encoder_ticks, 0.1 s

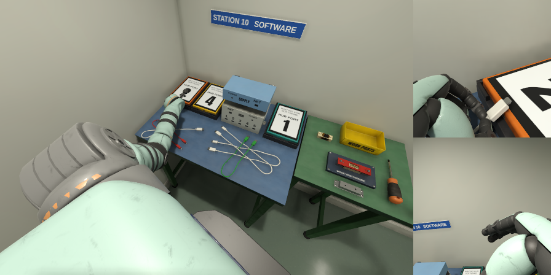R joints 65 84 -18 111 -88 68 -130, 428 -183 601, -1 84 -54, 100 5 5, 81, tips 13 -10 103, 18 89 104, 3 90 105. L joints 19 23 36 60 -10 -53 110, 456 661 29, 59 16 -79, 26 -97 0, 0, tips 15 -32 90, 16 -44 92, 6 -38 53. Torso joints 335. Base. Head 43 52. Camera 69 51 657, 42 42 -80, 68 -73 -3
2783,3002,1848,3316,1047,2826,569,81,13,-10,103,18,89,104,3,90,105,2266,2311,2457,2735,1939,1445,3302,0,15,-32,90,16,-44,92,6,-38,53,335,0,0,2048,2536,2635

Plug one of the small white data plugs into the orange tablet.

2783,3003,1848,3316,1047,2826,569,81,13,-10,103,18,89,104,3,90,105,2252,2301,2461,2761,1946,1437,3297,0,17,-46,81,19,-30,82,6,-38,53,335,0,0,2048,2535,2635
